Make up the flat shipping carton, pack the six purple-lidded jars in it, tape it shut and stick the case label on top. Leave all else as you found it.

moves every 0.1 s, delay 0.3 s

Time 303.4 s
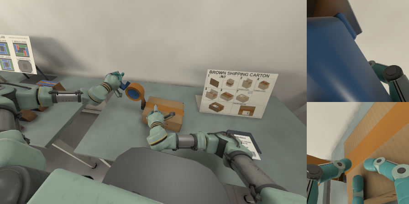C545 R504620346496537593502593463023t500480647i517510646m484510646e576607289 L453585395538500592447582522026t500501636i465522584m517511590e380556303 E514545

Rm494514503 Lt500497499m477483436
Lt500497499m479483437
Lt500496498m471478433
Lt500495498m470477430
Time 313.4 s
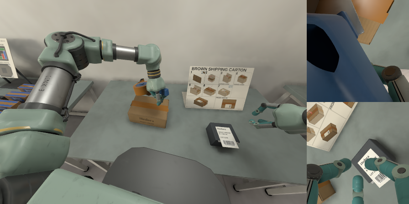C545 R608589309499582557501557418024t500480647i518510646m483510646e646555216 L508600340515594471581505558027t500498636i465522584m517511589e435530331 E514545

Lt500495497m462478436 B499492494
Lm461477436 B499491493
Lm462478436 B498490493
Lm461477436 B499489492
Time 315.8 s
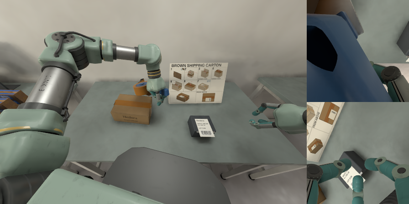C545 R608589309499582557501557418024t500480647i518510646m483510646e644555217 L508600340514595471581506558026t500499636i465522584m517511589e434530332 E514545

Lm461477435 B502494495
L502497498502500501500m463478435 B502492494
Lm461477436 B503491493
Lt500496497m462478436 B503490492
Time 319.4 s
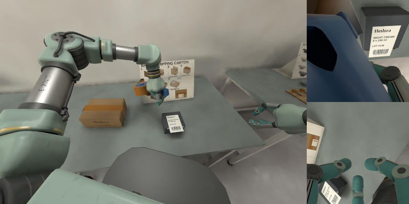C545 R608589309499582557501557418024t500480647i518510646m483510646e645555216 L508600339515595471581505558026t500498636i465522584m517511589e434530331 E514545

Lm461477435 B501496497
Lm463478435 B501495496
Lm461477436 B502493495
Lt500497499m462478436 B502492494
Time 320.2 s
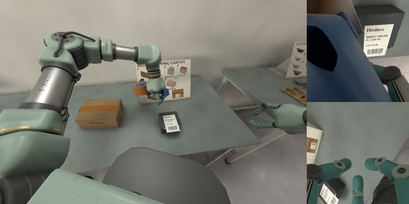C545 R608589309499582557501557418024t500480647i518510646m483510646e645555216 L508600339515595471581505558027t500498636i465522584m517511589e434530331 E514545

Lm463478434 B503489491
Lm461477435 B503490492
Lm463478435 B502490492
Lm461477436 B502492493
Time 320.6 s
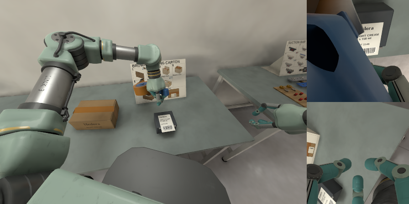C545 R608589309499582557501557418024t500480647i518510646m483510646e645555217 L508600339515595471581505558027t500498636i465522584m517511589e433530331 E514545

Lt500495497m462478436 B502492494
Lt500495497m461477436 B502494495
Lm462478436 B501495496
Lm461477436
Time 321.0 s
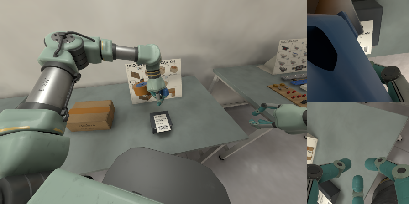C545 R608589309499582557501557418024t500480647i518510646m483510646e645555217 L508600339515595471581505558026t500499637i465522584m517511589e434530331 E514545

Lm462477436 B501499499
Lm463478434 B501499499
Lm461477435 B501497498
Lm463478435 B501496497
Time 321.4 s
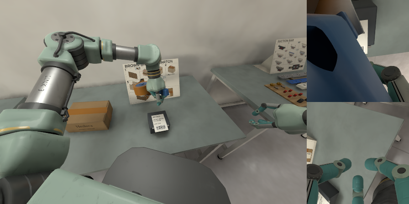C545 R608589309499582557501557418024t500480647i518510646m483510646e645555216 L508600339515595471581505558026t500498636i465522584m517511589e434530331 E514545

Lm461477436 B501494496
Lt500496497m462477436 B502493494
Lt500497499m461477436 B502491493
Lm462477436 B503491492
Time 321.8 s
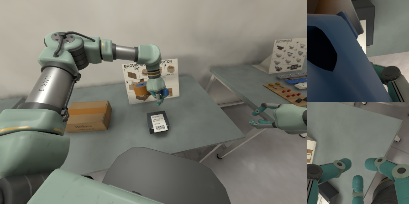C545 R609589309499582557501557418024t500480647i518510646m483510646e645555216 L508600339515594471581505558027t500498635i465522584m517511589e434530331 E514545

Lm461476436 B503490492
Lm462477436 B503490492
Lm463478434 B503489492
Lm461477435 B503489492
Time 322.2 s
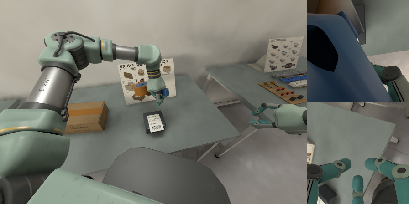C545 R608589309499582557501557418024t500480647i518510646m483510646e645555217 L508600340515595471581505558027t500498636i465522584m517511589e434530331 E514545

Lm463478435 B503490492
Lm461477436 B502491492
Lt500495497m462478436 B502491493
Lm461477436 B502492494
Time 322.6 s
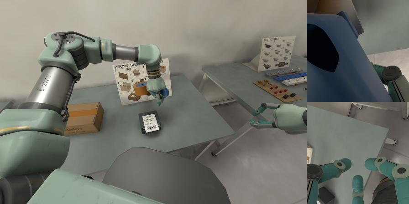C545 R608589309499582557501557418024t500480647i518510646m483510646e645555217 L508600339515595471581505558026t500498636i465522584m517511589e434530331 E514545

Lt500495498m462478436 B502494495
Lt500495498m461477436 B501496496
Lm462477436
Lt500496497m463478434 B500499499
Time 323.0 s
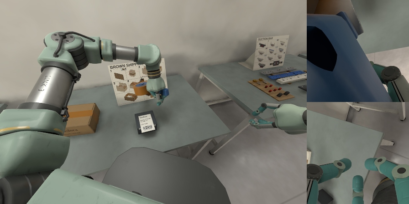C545 R608589309499582557501557418024t500480647i518510646m483510646e645555216 L508600340515595471581505558026t500499636i465522584m517511589e434530331 E514545

Lm461477435 B501498498
Lt500497498m463478435 B501495496
Lt500496498m461477436 B502492494
Lt500495497m462477436 B502491493
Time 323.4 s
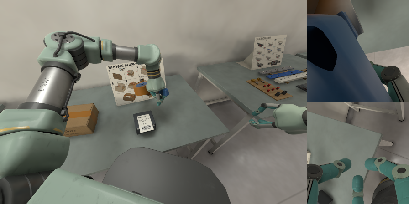C545 R608589309499582557501557418024t500480647i518510646m483510646e646555216 L508600339515595471581505558026t500498636i465522584m517511589e435530331 E514545

Lt500497499m461477436 B503491493
Lm462477436 B502493495
Lm461476436 B501496497
Lm462477436 B501498498
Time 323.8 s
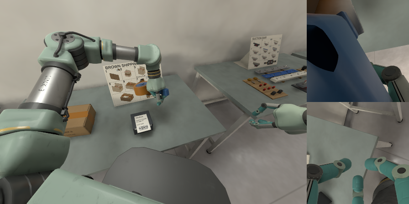C545 R608589309499582557501557418024t500480647i518510646m483510646e645555217 L508600340515595471581505558027t500497635i465522584m517511589e434530331 E514545

Lm463478434
Lt500496498m461477435 B502498498
Lm463478435 B503497496
Lm461477436 B504495494
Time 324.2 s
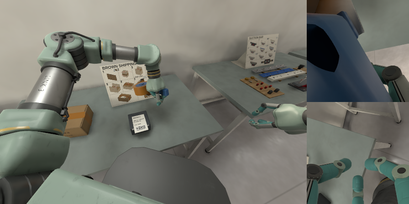C545 R608589309499582557501557418024t500480647i518510646m483510646e645555217 L508600340515595471581505558027t500498636i465522584m517511589e434530331 E514545

Lt500495497m462478436 B505494494
Lm461477436 B506492493
Lt500495498m462478436 B506492492
Lt500495498m461477436 B506492491
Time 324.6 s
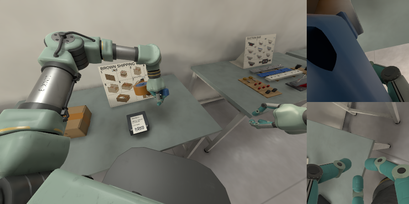C545 R609589309499582557501557418024t500480647i518510646m483510646e646555216 L508600340515594471581505558026t500499636i465522584m517511589e435530331 E514545

Li547467431m462477436 B507492491
Lt500496497m463478434 B507491491
Lm461477435 B507491491
Lm463478435 B507492492
